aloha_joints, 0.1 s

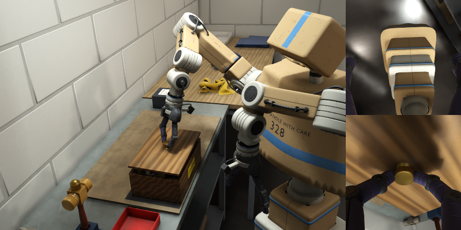R joints -25 137 41 128 -61 17 82, 376 -331 163, 26 -3 -97, 13 99 0, 20, tips 0 -18 145, 0 19 146. L joints 124 -3 -99 93 -78 30 -84, 345 35 147, 0 0 -100, 0 -100 0, 126, tips 0 75 146, 0 -74 147. Torso joints 409. Camera 925 590 815, -48 -75 -45, -83 56 -6
[2.158, -0.050, -1.725, 1.616, -1.361, 0.526, -1.462, 1.00, 0.000, 0.075, 0.146, 0.000, -0.074, 0.147, -0.440, 2.396, 0.709, 2.237, -1.069, 0.292, 1.434, 0.16, 0.000, -0.018, 0.145, 0.000, 0.019, 0.146, 0.409]

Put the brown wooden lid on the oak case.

[2.158, -0.049, -1.725, 1.616, -1.361, 0.525, -1.462, 1.00, 0.000, 0.075, 0.146, 0.000, -0.074, 0.147, -0.451, 2.393, 0.704, 2.242, -1.062, 0.277, 1.436, 0.04, 0.000, 0.015, 0.126, 0.000, -0.027, 0.115, 0.410]
